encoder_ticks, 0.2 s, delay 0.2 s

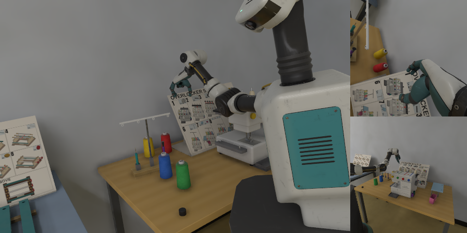R joints 75 54 61 33 -89 -36, 520 -700 1050, 4 -35 -94, 100 0 4, 67, tips 15 6 124, 24 88 125, 6 88 125, -10 40 66, -21 39 60. Torso joints 222. Base. Camera 103 591 1277, 33 -91 -25, -94 -32 -10
2897,2659,2742,2418,1032,1633,67,15,6,124,24,88,125,6,88,125,-10,40,66,-21,39,60,222,0,0,2048

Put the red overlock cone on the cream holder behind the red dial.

2883,2665,2780,2426,1014,1653,66,15,6,124,24,88,125,6,88,125,-10,40,66,-21,39,60,222,38,-61,2130
